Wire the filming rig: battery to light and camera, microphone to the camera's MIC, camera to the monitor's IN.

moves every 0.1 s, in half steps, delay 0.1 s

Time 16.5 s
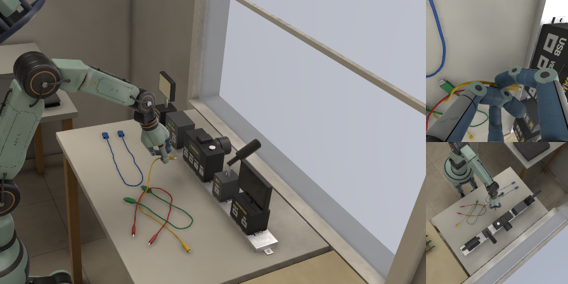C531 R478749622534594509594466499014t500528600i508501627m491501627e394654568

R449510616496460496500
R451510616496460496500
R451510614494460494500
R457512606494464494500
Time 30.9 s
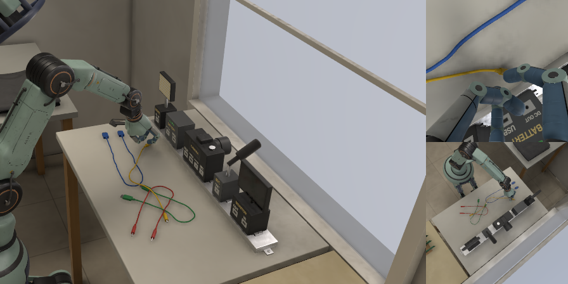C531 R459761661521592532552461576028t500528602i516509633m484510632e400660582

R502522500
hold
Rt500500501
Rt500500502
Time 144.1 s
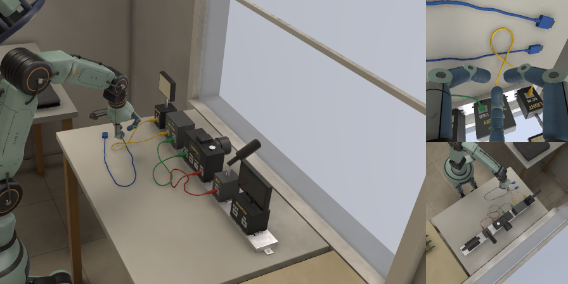C531 R438744654509594532511467594022t500481633i516510633m483510633e388651568

R427518573508464506500
R443526558506472504500
R462534538504480504500
R481534519504490504500
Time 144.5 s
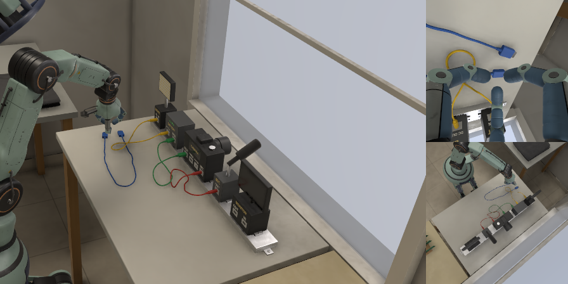C531 R424749668497593536490464593022t500481633i516510633m483510633e390654575

R492528508
R498514502
R500504500
hold
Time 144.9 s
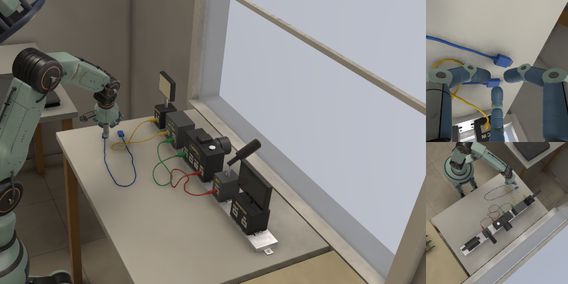C531 R422753670495593537488463592022t500481633i516510633m483510633e392655578

hold
Rt500506504
Rt500515504
Rt500521495
Rt500526483
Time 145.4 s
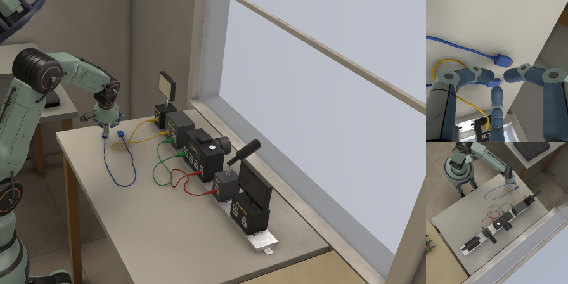C531 R422753670495593537488463592016t500491636i516510633m483510633e392655578

Rt500525481
Rt500522479
Rt500517480
hold
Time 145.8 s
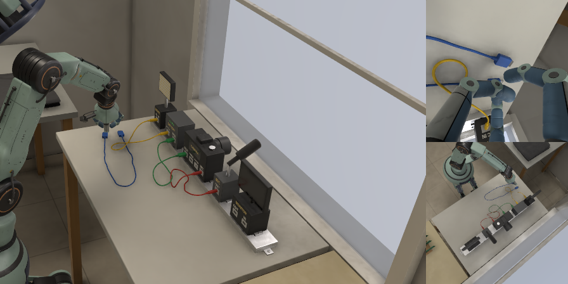C531 R422753670495593537488463592024t500521614i516510633m483510633e392655578

hold
R498514500500498500500t500501496
R496528500
R494544500502498498500
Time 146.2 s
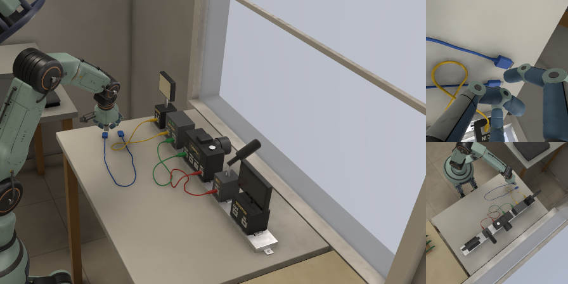C531 R422755670494593537487463592028t500528601i516510633m483510633e392656579

R492552498502496498500t500501501
R494544498
R498530500
R500514500
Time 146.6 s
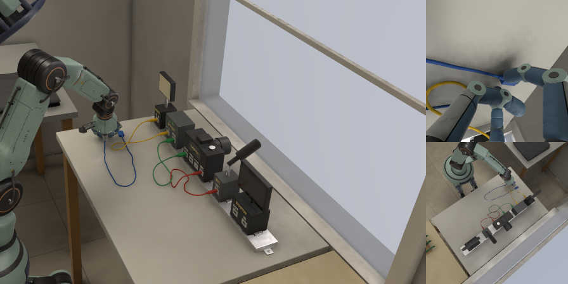C531 R421765670494592538485462591029t500528602i516510633m483510633e394657582

R500504500t500499498
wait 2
Ri493496502m507496502
Ri489494493m511494493
Rt500500501i488493491m512493491
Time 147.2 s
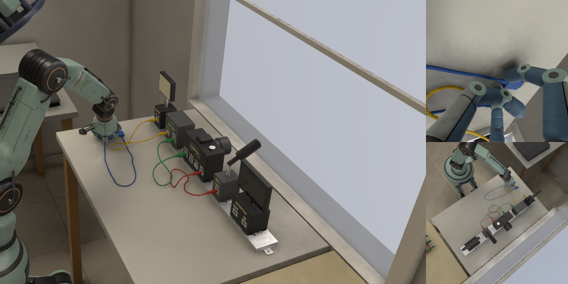C531 R421766670494592538485462591027t500528600i516509633m484509633e394658583

Ri489493490m511493490
Rt500501502i489494490m511494490
Ri489496490m512496490
Ri488498490m512498490
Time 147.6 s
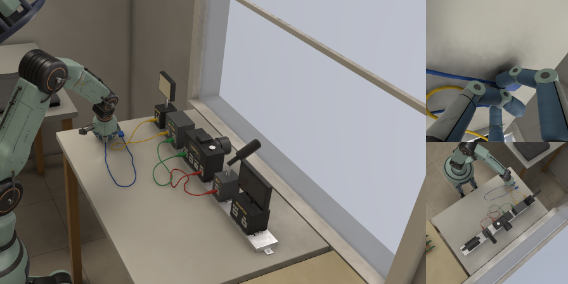C531 R421766670494592538485462591014t500528601i508501628m491502628e394658583

Rt500500498m511500491
Ri489500492m511500492
Rt500499498
hold
hold
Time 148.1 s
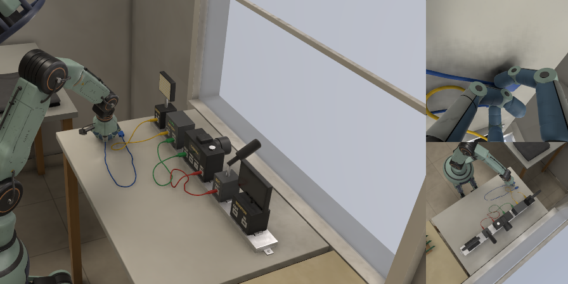C531 R421766670494592538485462591014t500528600i508500626m492500626e394658583

R500488500
R502474500
R508456492500506500500
R519446483498512500500
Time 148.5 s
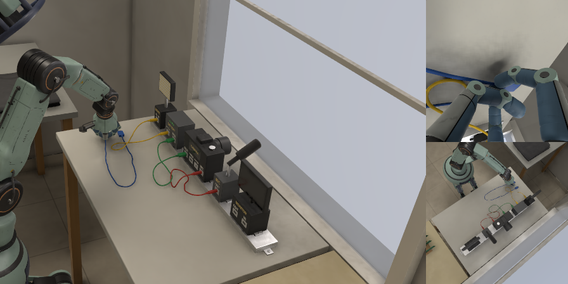C531 R421762670495592538486462591014t500528600i508500626m492500626e394657582

R541454468496524498500
R562472453494536496500
R577482439492546494500
R585486434494550494500
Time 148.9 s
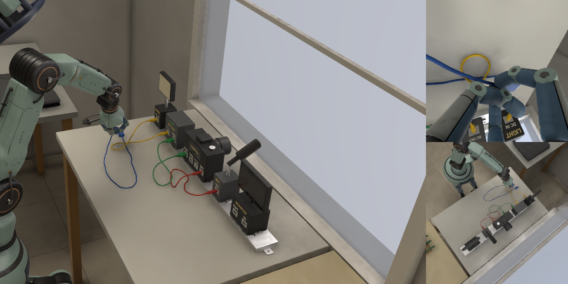C531 R431754662504594535505465593014t500528600i508500626m492500626e391654575

R589488430496552492500
R591492430496554492500
R591496430498554494500
R591500430500554494500
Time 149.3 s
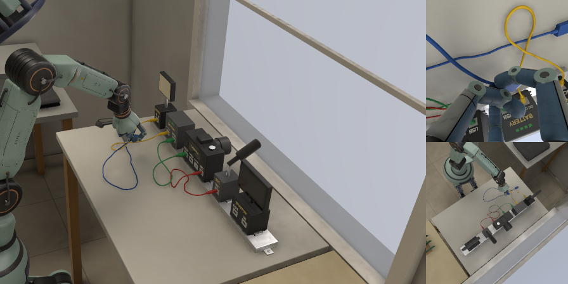C531 R451751646521594528539466586014t500528600i508500626m492500626e390652570

R591502428500554494500
R593506428500554494500
R591508432502552494500
R587512438502548492500
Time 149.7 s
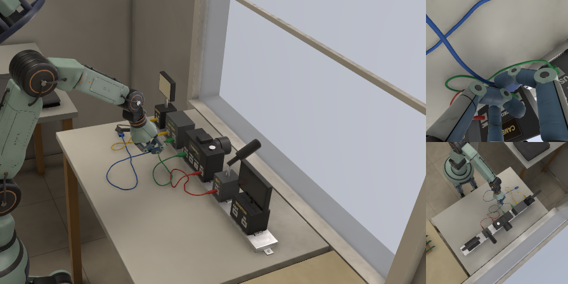C531 R471752630533593518568463564014t500527600i508500626m492500626e392653569

R578524455502538494500
R563534479502524496500
R544534498500512496500
R526524505
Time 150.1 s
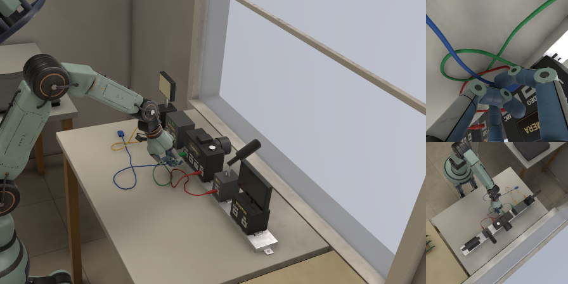C531 R486757622540591511580460545014t500528600i508500626m492500626e399657572

R512514505500502498500
hold
hold
R500500502
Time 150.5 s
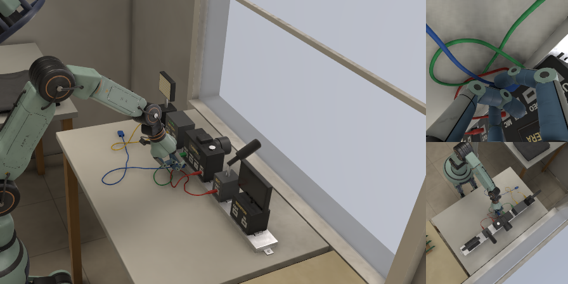C531 R489759623541591510580459544014t500528600i508500626m492500626e402659574

hold
hold
R504496500504496500500
R508490502508494498500
R512484503512492497500
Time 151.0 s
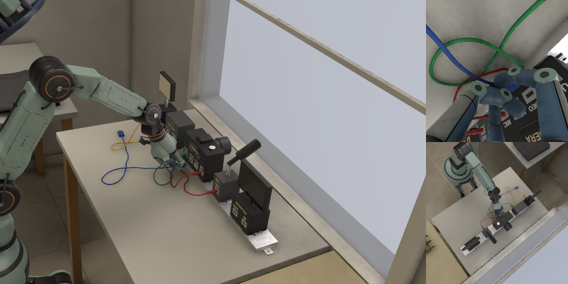C531 R489759623541590512579458545014t500528600i508500626m492500626e402658573

R516484503514490497500
R518490505510492496500
R518496507
R514500509510500500500
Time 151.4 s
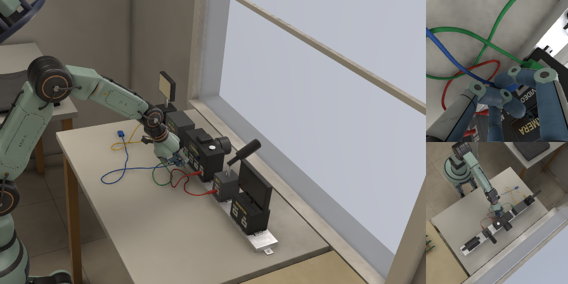C531 R492756624542588522575453546014t500528600i508500626m492500626e402658572

R514500509518502499500
R516500509524502497500
R520500509526502495500
R522500509520502493500
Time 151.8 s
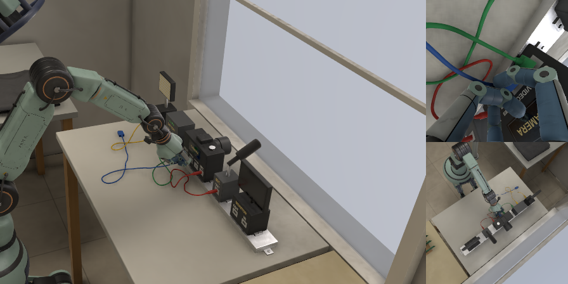C531 R494756626543585532575447540014t500527600i508498624m492498624e403658571

R524498509512502493500
R524500511
R522500511
R520500509t500500501
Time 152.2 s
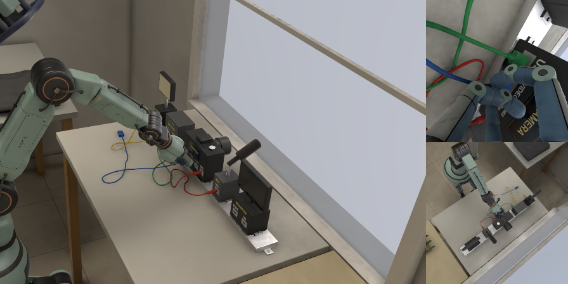C531 R497756628546579540573441534016t500528600i508494621m492494621e404659571

hold
R508498502t500501502i492505499m507505499
R498498496
R490500494m507504498
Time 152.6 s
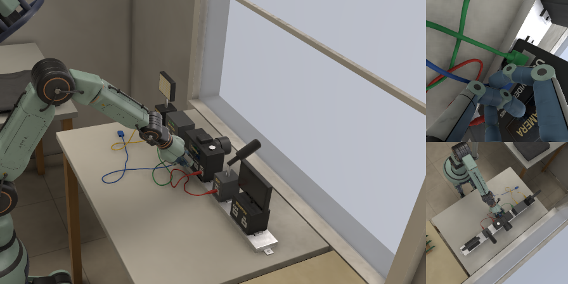C531 R497756628547579540573440533017t500528601i508493621m492493621e404659571

R486500491
R490500492500500500500
hold
hold
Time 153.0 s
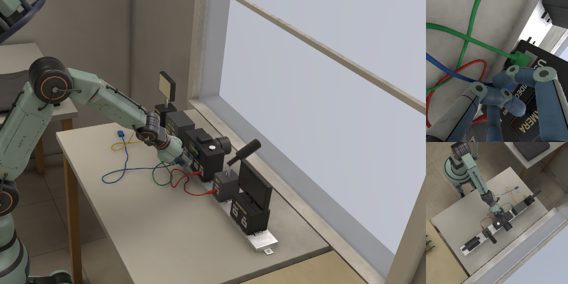C531 R495756627547579540573440533015t500529602i508498625m492498624e402657570

hold
R496486498t500476521i510510509m491512509
R494472496498500502500t500453530i512512510m489514510
R491458488494500504500t500457526i513513510m488516510
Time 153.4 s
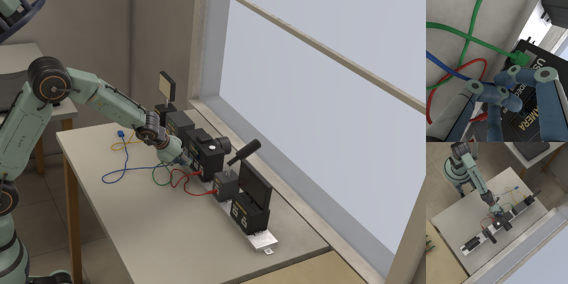C531 R495754626547579540573440533011t500518613i511502628m489502628e402657569

R485454477488500509500t500472513i505508504m492511506
R480456463477502515500i499501499m499501500
R476464451471504517500t500497501i496498498m503496498
R482476459475504513500
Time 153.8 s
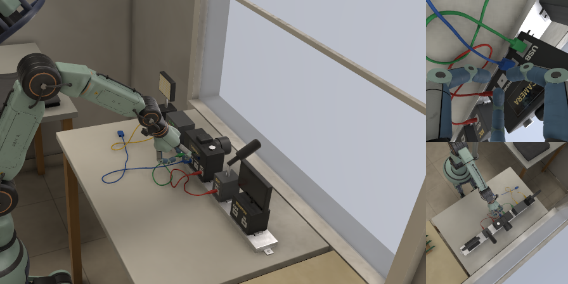C531 R491745620541587529577450539027t500482633i518511634m481513635e396654567

R487486473484502509500
R495494488490500506500
R498498496
hold
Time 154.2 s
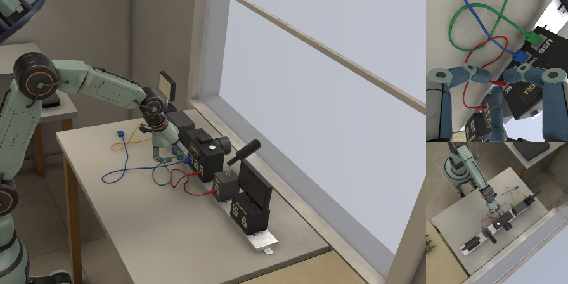C531 R488742614536591519580459543022t500481633i516509633m484510633e394653566

hold
R494500508500496500500
R485500519498488500500
R470498537494476500500
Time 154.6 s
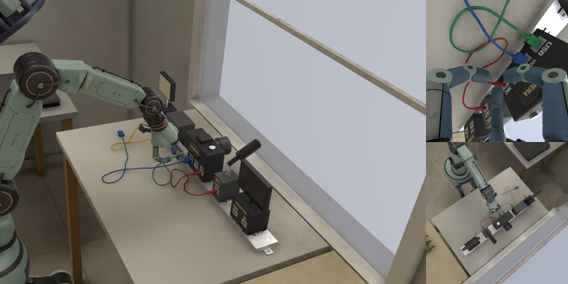C531 R487742615535591519580460545022t500481633i516509633m484510633e394653566

R458496552492466500500
R445496568492456500500
R439496575492450500500
R439498577492448500500
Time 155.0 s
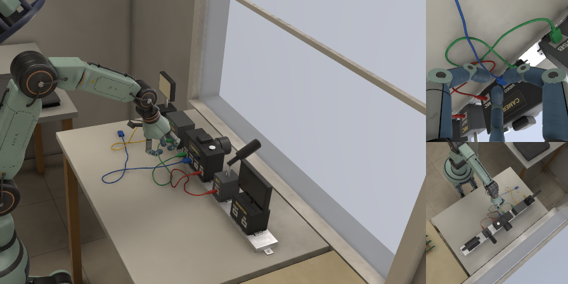C531 R477742628530593523564463567022t500481633i516509633m484510633e393653567

R439500577492448500500
R439502575494448502500
R439504577496446504500
R441506576498448506500
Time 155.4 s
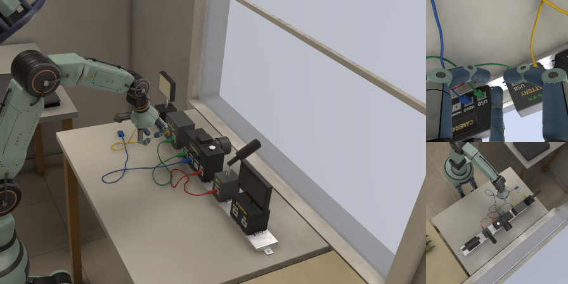C531 R464742645520594527532467589022t500481633i516509633m484510633e393654570

R441510576500448506500
R441512574502448508500
R443514574504448508500
R445516572506450508500
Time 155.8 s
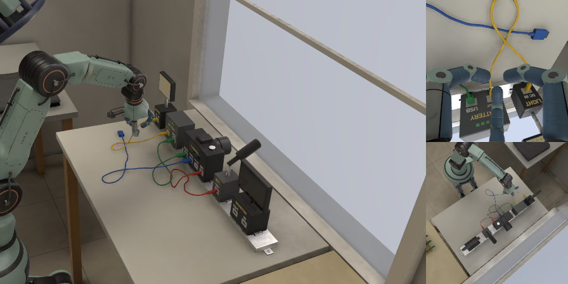C531 R451744661504595531497469595022t500481633i516509633m484510633e396657577

R447516568508452508500
R456524556508460506500
R468532541506472504500
R483534521504484504500
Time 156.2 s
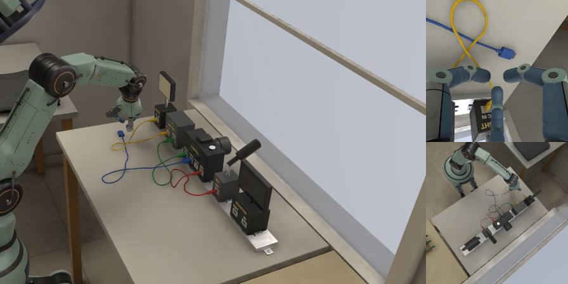C531 R440748675488593534469464588022t500481633i516509633m484510633e400661586

R494528508
R498516500
hold
hold
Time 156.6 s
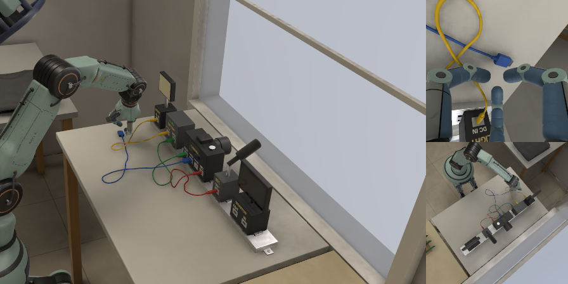C531 R438753676485593534465463586022t500481633i516509633m484510633e402664589

R502500500
Rt500506504
Rt500515503
Rt500521495
Rt500526483
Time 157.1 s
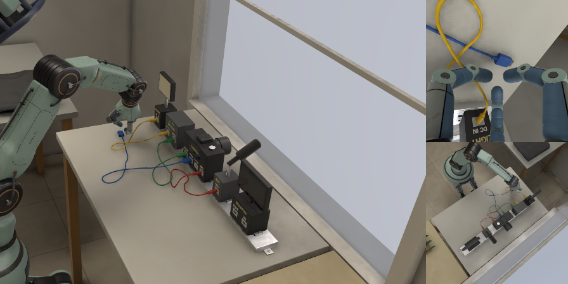C531 R438753676486593535465463586018t500487636i516509633m484510633e402664589

Rt500525481
Rt500522479
Rt500518480
Rt500511486
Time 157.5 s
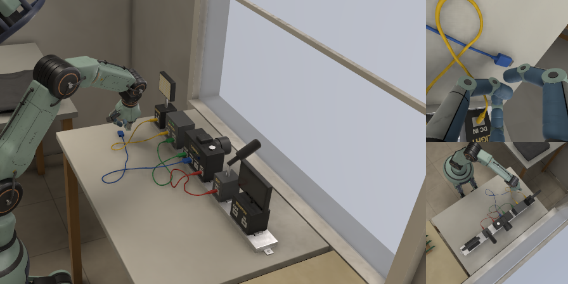C531 R438753676486593535465463586021t500518617i516509633m484510633e402664589

hold
hold
R496512498502498500500t500500498
R494526498t500500499
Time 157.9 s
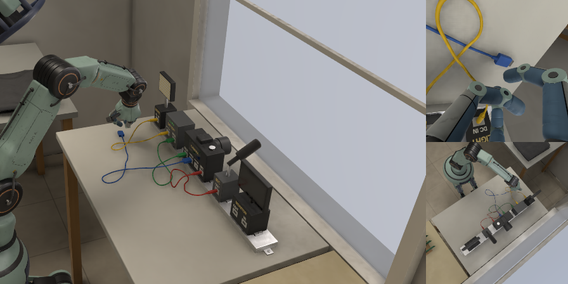C531 R438753676486593535465463586028t500528603i516509633m484510633e402664589

R492542498502498500500
R490552498t500500501
R494544498
R498530498
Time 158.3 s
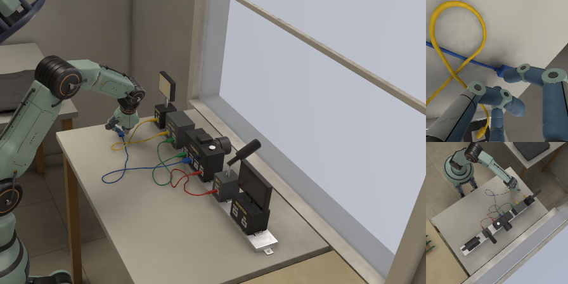C531 R437762676485592536464461585028t500528602i516509633m484510633e403665590

R500516498t500500498
Rt500499497
hold
hold
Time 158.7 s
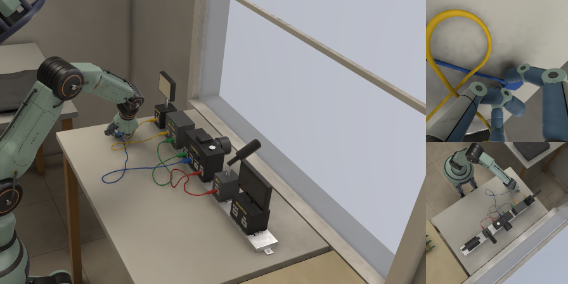C531 R436766676485592536464461585028t500528600i516509633m484510633e403666591

Ri493496502m507496502
Rt500500501i489494493m511493493
Ri488493491m512493491
Rt500501502i489493490m511493490
Rt500501502i489495490m511495490
